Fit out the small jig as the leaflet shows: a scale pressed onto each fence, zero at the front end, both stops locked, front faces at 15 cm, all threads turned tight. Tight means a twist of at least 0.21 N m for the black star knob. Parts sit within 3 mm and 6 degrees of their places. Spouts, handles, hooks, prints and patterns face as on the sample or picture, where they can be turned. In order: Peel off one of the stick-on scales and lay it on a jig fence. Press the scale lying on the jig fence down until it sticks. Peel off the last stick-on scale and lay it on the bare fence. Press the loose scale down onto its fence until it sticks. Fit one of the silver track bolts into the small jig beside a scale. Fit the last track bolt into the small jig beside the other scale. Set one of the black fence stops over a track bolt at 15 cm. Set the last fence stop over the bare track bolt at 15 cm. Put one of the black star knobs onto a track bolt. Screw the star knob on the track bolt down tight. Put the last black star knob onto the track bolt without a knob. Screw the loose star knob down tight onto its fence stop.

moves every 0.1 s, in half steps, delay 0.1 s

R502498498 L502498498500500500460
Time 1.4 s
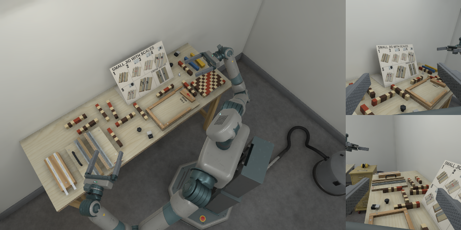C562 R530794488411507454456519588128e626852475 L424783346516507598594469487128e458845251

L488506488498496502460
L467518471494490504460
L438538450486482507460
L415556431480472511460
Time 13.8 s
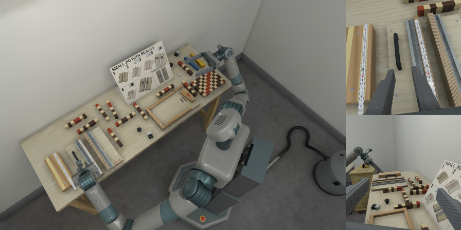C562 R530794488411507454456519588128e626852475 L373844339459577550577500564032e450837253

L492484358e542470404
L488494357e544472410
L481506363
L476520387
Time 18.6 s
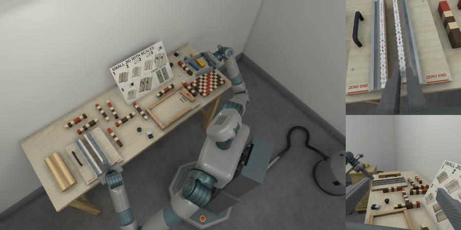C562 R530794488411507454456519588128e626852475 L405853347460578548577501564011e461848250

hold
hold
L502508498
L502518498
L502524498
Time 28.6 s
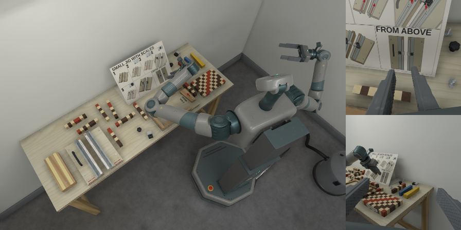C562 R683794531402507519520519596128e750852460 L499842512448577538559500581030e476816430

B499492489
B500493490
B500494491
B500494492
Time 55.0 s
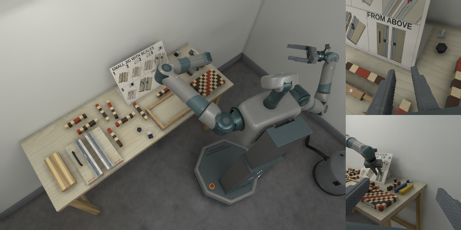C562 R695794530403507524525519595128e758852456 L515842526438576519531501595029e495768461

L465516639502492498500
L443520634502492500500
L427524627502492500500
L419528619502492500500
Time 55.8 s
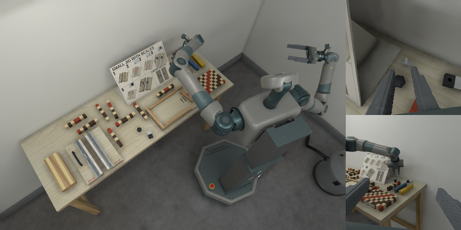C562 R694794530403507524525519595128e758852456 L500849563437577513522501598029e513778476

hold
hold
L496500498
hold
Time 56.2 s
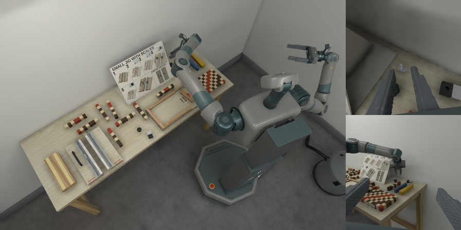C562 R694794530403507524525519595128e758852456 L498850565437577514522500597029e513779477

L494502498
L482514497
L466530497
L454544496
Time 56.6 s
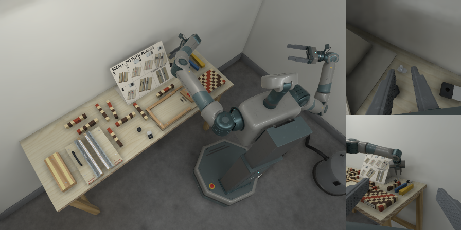C562 R695794530403507524525519595128e758852456 L496852565437577514522500597029e513781476

L450552498502498500500
L454548500
L462540501
L470534501
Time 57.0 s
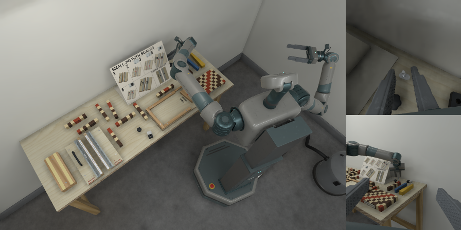C562 R694794530403507524525519595128e758852456 L490860565437576514522500598029e512786476

L474528501
L482518501
hold
hold
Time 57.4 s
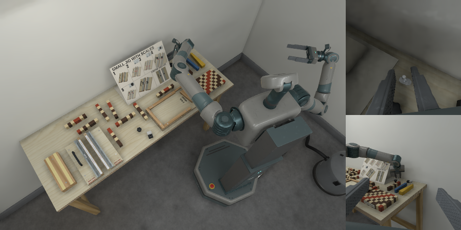C562 R694794530403507524525519595128e758852456 L486863566437576514521500598029e512788476

L498500498
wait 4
L498498496
hold
hold
hold
L498496496500500500470
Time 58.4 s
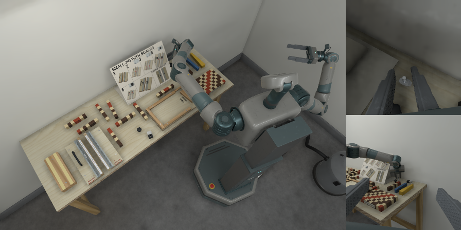C562 R694794530403507524525519595128e758852456 L486864566437576514522500598029e512789476

hold
hold
hold
L500494496
L500476496
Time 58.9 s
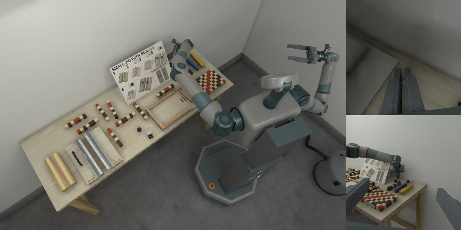C562 R694794530403507524525519595128e758852456 L486864566437576514522500598005e512788476

L500456496500502500500
L504442492500508500500
L511442482500516500500
L521448473500530500500
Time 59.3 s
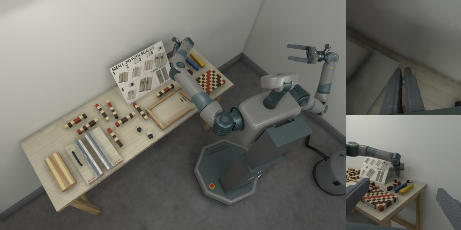C562 R694794530403507524525519595128e758852456 L487857565437576516525500597005e509784474

L529456463500540498500
L536464455500548498500
L540470452498550498500
L542474450498552500500
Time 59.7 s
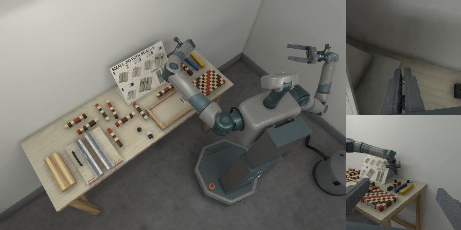C562 R694794530403507524525519595128e758852456 L491851560443576530546500589005e497777464

L544478450498554500500
L546478448500554500500
L546480446500554498500
L546482446500554498500
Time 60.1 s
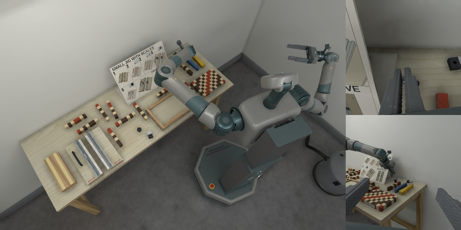C562 R694794530403507524525519595128e758852456 L498848552453576544568500573005e487774453

L546482446500554498500e447482424
L548484446500554498500e451482424
L548484444500554500500
L548486442500554500500
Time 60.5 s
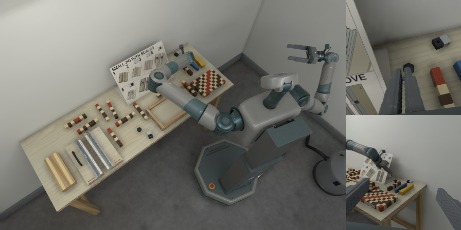C562 R694794530403507524525519595128e758852456 L505845545467576556586500551005e479771441

L548486442500552500500
L548486442500552498500
L548486442500554498500
L548486440500554498500e469488425
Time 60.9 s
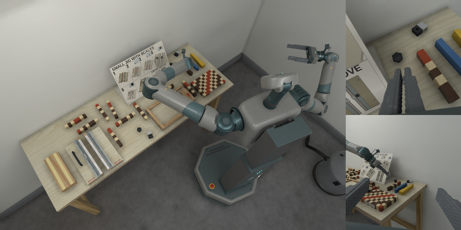C562 R694794530403507524525519595128e758852456 L513843536484576563597500525005e472770429

L548486440500554498500
L548488438500554500500
L548488438500554500500
L550488438500554500500
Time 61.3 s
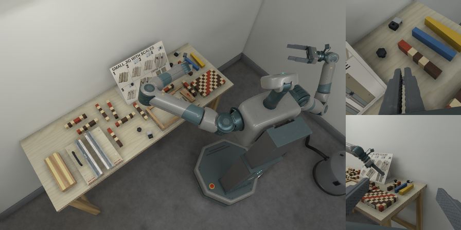C562 R694794530403507524525519595128e758852456 L520842527502576565600500497005e468769419

L548488438500554498500e488484445
L549488436500554498500e490478448
L549488436500554498500e492480452
L549488434500554500500e492482454
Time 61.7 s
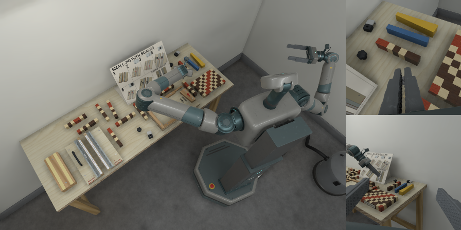C562 R694794530403507524525519595128e758852456 L527840518520576561595500470005e466766410

L549490434500554500500
L549490434500554500500
L549490434500554500500
L549490432500554498500
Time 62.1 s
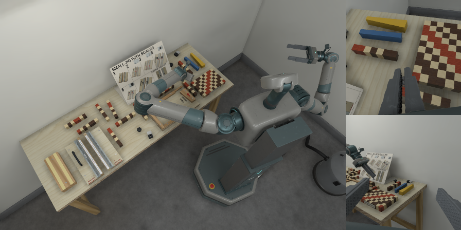C562 R694794530403507524525519595128e758852456 L534839508536576554583500445005e465765404

L549490432500554498500
L547492430500554498500
L547492430500554500500
L545494434500548500500e496508490
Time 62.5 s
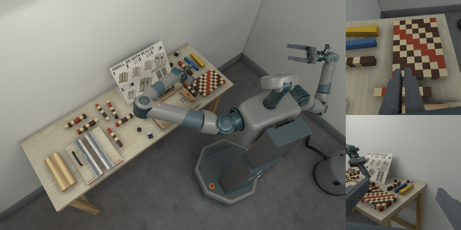C562 R694794530403507524525519595128e758852456 L541838498549576542565499424005e464767400

L540494440500538500500
L528494455500524500500
L517496473500514500500
hold
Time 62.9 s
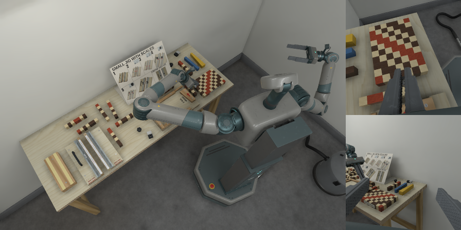C562 R694794530403507524525519595128e758852456 L546837491555576533552500415005e464768398

hold
hold
hold
hold
B500504503
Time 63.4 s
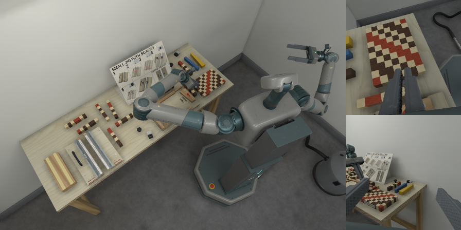C562 R694794530403507524525519595128e758852456 L547837490556576532551499414005e464768399

B500512509
B500522517
B500532524
B500540530
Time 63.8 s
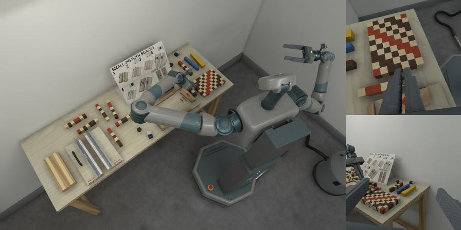C562 R682795530402507520521519596128e748852458 L536837484554577535554499416005e457768388

B499548535
B499554540
B498561545
B498565550
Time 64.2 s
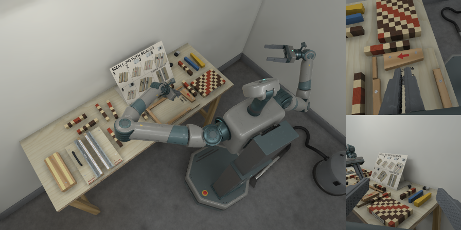C562 R646795525401507509510519598128e720852462 L507837463550577540563499423005e439768360

B497569553
B497572555
B497574556
B498575556
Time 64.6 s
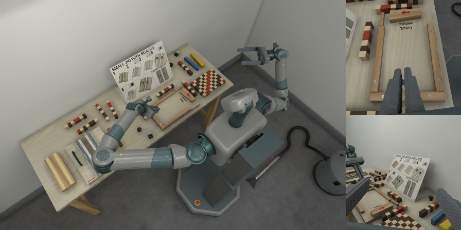C562 R599794513400507493495519598128e682852461 L471837430543576548575499433005e420768317

B498574556
B498572554
B497568552
B498564549
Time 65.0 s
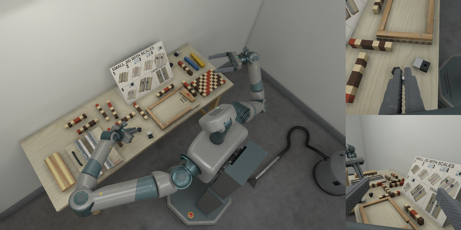C562 R554794493403507478480519596128e644852455 L440837391536576554584499446005e407768272

B498558545
B499552540
B499545534
B500537528
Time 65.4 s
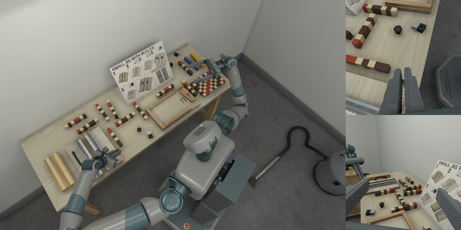C562 R523794473406507467468519593128e617852447 L421837359529576558590499456005e403768237

B500529522
B500520515
B500510508
hold
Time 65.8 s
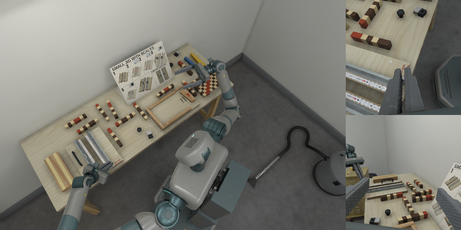C562 R511794464408507462464518591128e606852443 L415837345526576559592499460005e402768223

hold
hold
hold
hold
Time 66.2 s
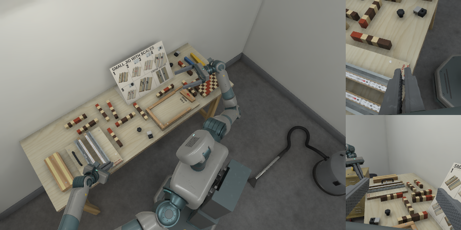C562 R511795465408507462464519591128e606852443 L415837346526577559592499460005e402768223

L504520492
L508544490
L510576490
L508596490
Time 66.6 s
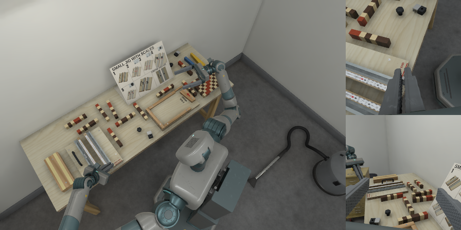C562 R511794465408507462464519591128e606852443 L416842345526576559592499460005e402770223

L502596494e487534518
L498582500e487532518
L496552504e489520516
L498528502e494512508
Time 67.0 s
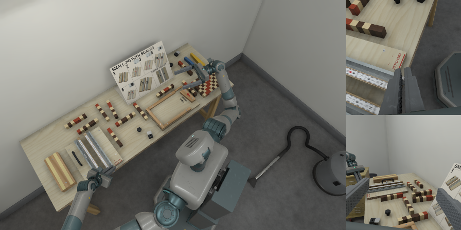C562 R511794465408507462464519591128e606852443 L416856345526576559592499460005e400775225

Le496500508
hold
hold
hold
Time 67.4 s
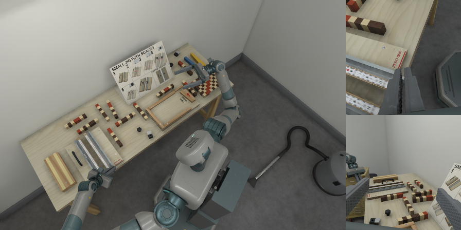C562 R511794465408507462464519591128e606852443 L416857345526576559592499460005e400775226

hold
hold
L502498500
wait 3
L500498502
L498498506
L496498512
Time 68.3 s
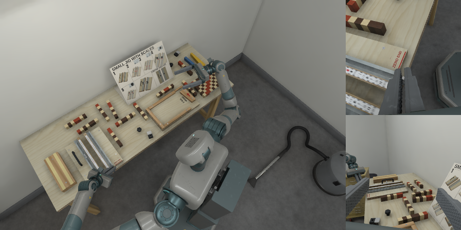C562 R511794465408507462464519591128e606852443 L416857346526576559592499460005e400775227

L494498512
L494498512
L494498508
L496500506
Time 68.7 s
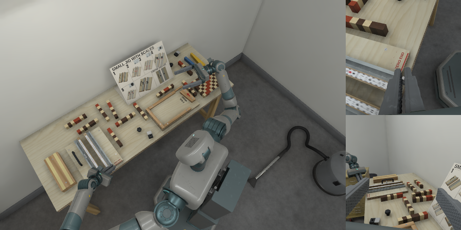C562 R511794465408507462464519591128e606852443 L415857348526576559592499460005e399775229

L498502502
hold
L500504500
L500502500
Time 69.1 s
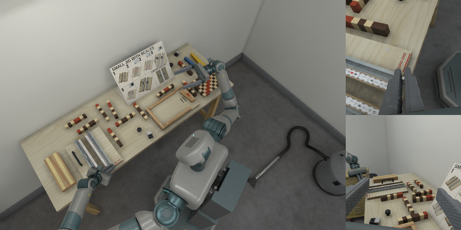C562 R511794465408507462464519591128e606852443 L414858348526576559592499460005e398775229

L498502502
L496500506
L494500508
hold
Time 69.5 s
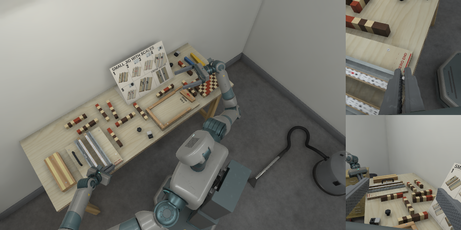C562 R511794465408507462464519591128e606852443 L414858349526576559592499460005e398776230

hold
L500500500
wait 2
L492498510
L481498523
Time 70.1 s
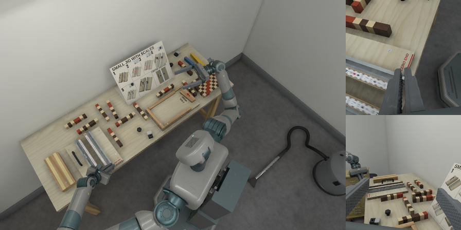C562 R511794465408507462464519591128e606852443 L413858350526576559592499460005e398776231

L464498545
L452498560
L441498572502500502500
L435498578
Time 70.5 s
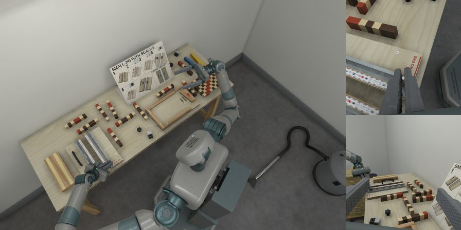C562 R511794465408507462464519591128e606852443 L408858356526576559592499460006e395777238

L433498581502498502500e475506583
L433498581
L433498581
L433498579
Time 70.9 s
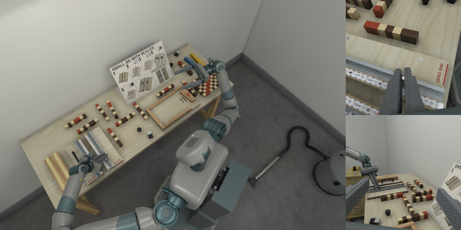C562 R511794465408507462464519591128e606852443 L398858369526576559592500460005e391778250

L437498576
L445498568
L462496547
L479496525
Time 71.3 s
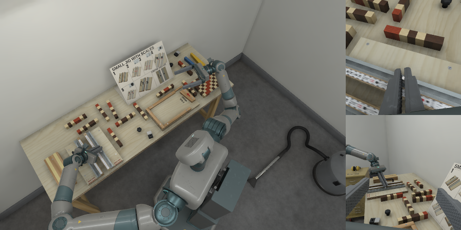C562 R511794465408507462464519591128e606852443 L388858380526576559592500460006e389781262

hold
L498498502
hold
hold
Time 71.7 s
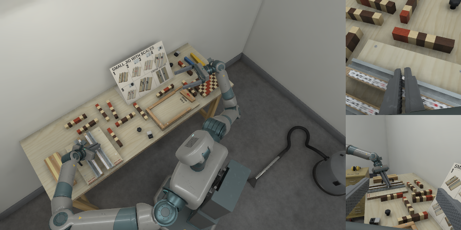C562 R511794465408507462464519591128e606852443 L386857382525576560592500461005e389781263

L500498498500500500516
hold
hold
hold
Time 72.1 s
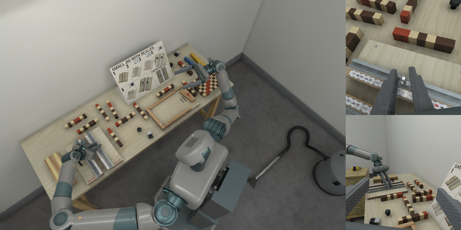C562 R511794465408507462464519591128e606852443 L386857383525576559592500461021e389781263

L502496496
L500478494
R502498502500502500460 L496458488
R503506524502506500460 L483438479
R504514552502514498460 L467426471e505466476
R507528588504526496474 L447416462
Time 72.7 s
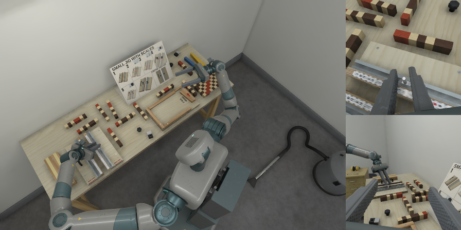C562 R511795467407507464465519592084e606852443 L385852381525576560592500461021e389778260

R507540616504534494500 L430406455
R509552634506542492500 L416404449
R511558641504544490500 L408404446
R512562643505546486500 L404408444
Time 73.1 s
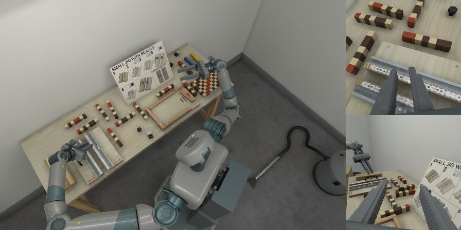C562 R512801484403510480482517597062e607852442 L375838375525576559592500461021e390773256

R512564643503546484500 L400410446
R514566643503544480500 L398412446
R514568643501544478500 L400418446e499474522
R514570643499542476500 L410430450
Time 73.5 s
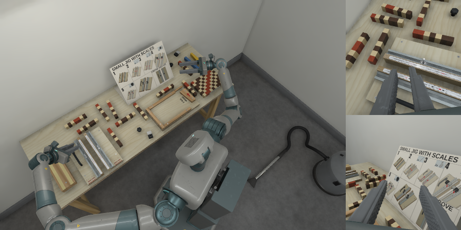C562 R514811506402518502505516599062e609850443 L359825367525576559592500461021e391770257

R515572641499542474500 L426446457500500500500
R517572641497540470500 L451466472
R517574639495538468500
R517574639495536466500 L490492494
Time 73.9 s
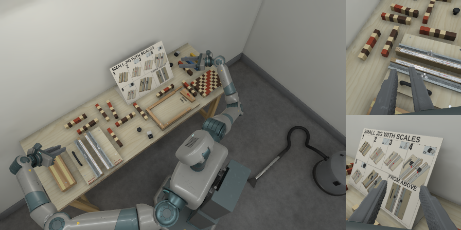C562 R516822527408531522527515595062e610844448 L348817361526576559592500460021e390768260

R517574637493534466500
R515574635493532464500
R515574633491528462500
R513574631492526460500
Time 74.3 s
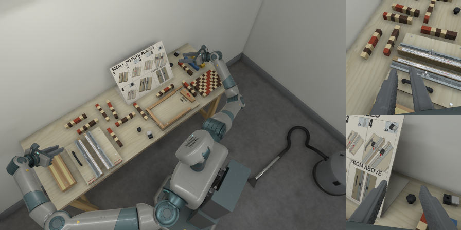C562 R518834548419548534545513588062e609833457 L347817361526576559592500461021e390768260

R513574627490524460500e451398582
R512564611491520464500e445410572
R510552592493516468500
R509542576495512472500
